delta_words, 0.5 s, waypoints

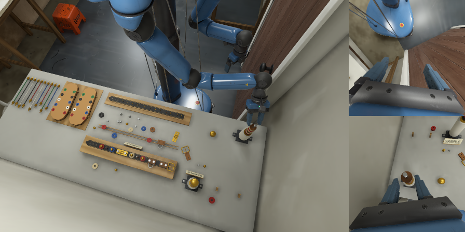R 357 937 311, 3 82 -58, -100 0 -4, 42. L 310 998 689, 0 100 0, 80 0 59, 94. Base. Camera 1953, -4 94 35, 100 4 0

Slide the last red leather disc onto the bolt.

R left 46 down 25 near 163 tipaway 1 open 3 L right 0 B500500500
